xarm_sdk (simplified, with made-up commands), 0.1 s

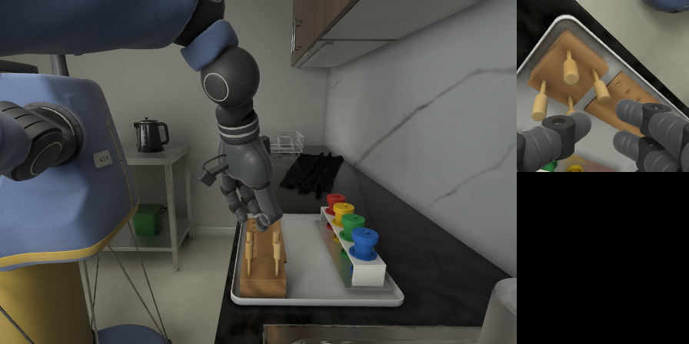R 563 -371 1007, 15 37 -92, -55 81 23, 20, tips 0 -22 177, 15 20 178, -15 20 178. Base. Camera 525 -839 1219, 9 96 -26, 100 -9 1
arm.set_servo_cartesian([562.9, -371.2, 1006.9, 165.9, 18.8, -150.6])
arm.set_gripper_position(111)
arm.move_thumb(0.0, -21.9, 176.6)
arm.move_index(15.2, 20.5, 178.4)
arm.move_middle(-15.2, 20.5, 178.2)
base.move(0.0, 0.0, 0.0)

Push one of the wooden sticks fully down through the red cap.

arm.set_servo_cartesian([556.9, -371.0, 1002.8, 165.1, 18.9, -151.6])
arm.set_gripper_position(112)
arm.move_thumb(0.0, -22.3, 176.5)
arm.move_index(15.2, 20.4, 178.7)
arm.move_middle(-15.2, 20.5, 177.5)
